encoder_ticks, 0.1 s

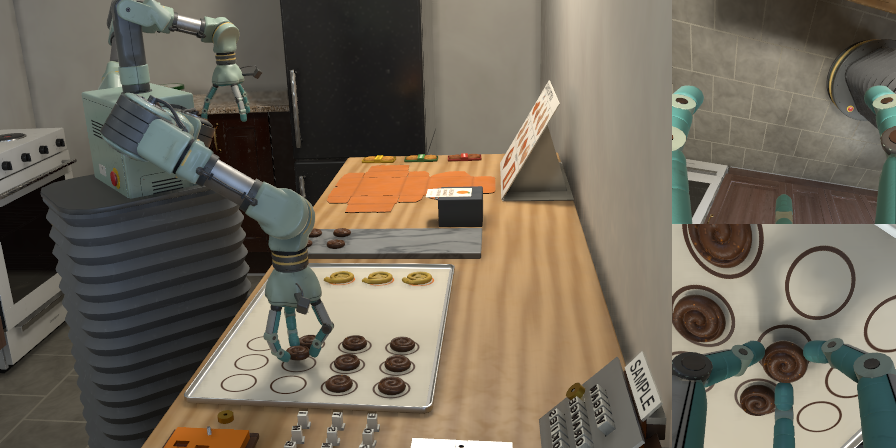R joints 62 130 -101 102 -95 65 -3, 26 -669 35, -1 0 -100, -67 74 1, 40, tips 0 -28 147, 24 14 146, -24 14 147. L joints -24 134 12 95 -75 85 -102, 441 440 247, 0 0 -100, 0 -100 0, 142, tips 0 82 147, 71 -41 147, -71 -41 147. Torso joints 367. Base. Camera -541 -1781 651, 49 82 -31, 85 -53 -7
2757,3528,897,3210,968,2787,2010,40,0,-28,147,24,14,146,-24,14,147,1775,3567,2183,3130,1194,3015,886,142,0,82,147,71,-41,147,-71,-41,147,367,0,0,2048

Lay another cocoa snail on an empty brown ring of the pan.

2762,3525,886,3209,965,2779,2014,25,0,-25,146,21,13,145,-21,12,146,1776,3567,2183,3130,1194,3015,886,142,0,82,147,71,-41,147,-71,-41,147,367,0,0,2048
